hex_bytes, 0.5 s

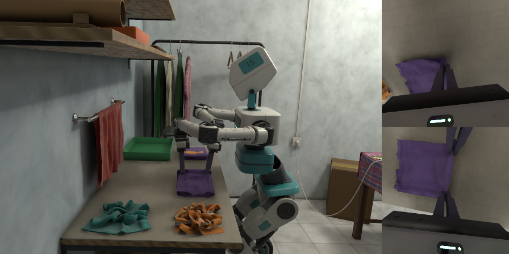R 106 567 1555, -17 98 -9, -4 9 100, 7. L -31 567 1551, 7 99 -8, -2 8 100, 7. Base. Camera 1349, 1 20 98, 100 -3 0

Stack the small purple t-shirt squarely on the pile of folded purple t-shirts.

8A37E04886778167DEF757D57C94766787F07E5F29800800800
